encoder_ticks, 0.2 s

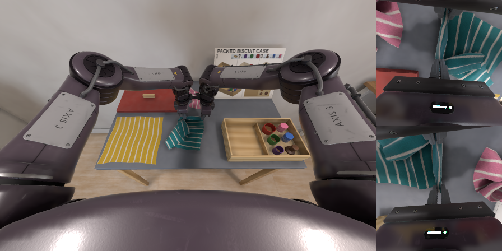R joints 97 11 -126 67 -57 21 60, 580 -84 43, 0 6 -100, 100 -1 0, 9. L joints 96 0 -128 58 -56 25 64, 583 22 44, 0 -6 -100, -100 0 0, 2. Torso joints 730. Base. Head 0 56. Camera 129 -1 629, 55 0 -83, 0 -100 0
3148,2168,615,2805,1402,2285,2736,9,3137,2047,597,2713,1409,2331,2781,2,730,0,0,2048,2048,2686

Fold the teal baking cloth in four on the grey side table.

3142,2160,611,2787,1406,2289,2730,6,3121,2039,605,2683,1397,2329,2760,3,730,0,0,2048,2048,2686
